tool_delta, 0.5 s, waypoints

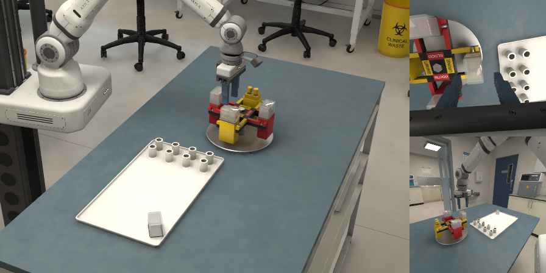R 105 896 1682, 1 100 -1, -49 0 -87, 52. Base. Camera 1093, 2 53 85, 100 -3 0

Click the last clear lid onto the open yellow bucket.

R510703528500499545500 B500500500
